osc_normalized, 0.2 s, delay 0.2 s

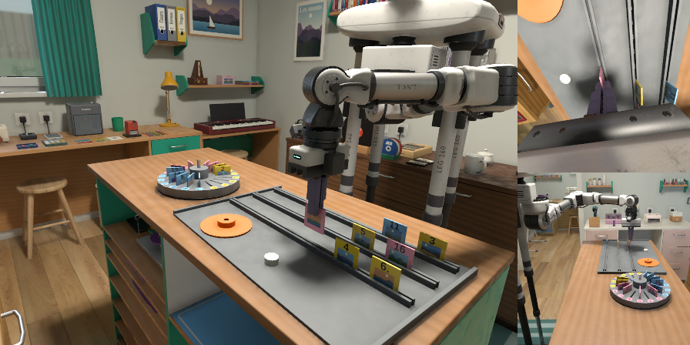R 768 66 93, 1 0 -100, -97 23 -1, 2. Base. Camera 1288 346 336, -74 -60 -29, -63 77 2

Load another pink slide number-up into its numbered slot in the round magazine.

[-0.058, -0.267, 0.083, 0.001, -0.003, 0.032, 1.00, 0.000, 0.000, 0.000]
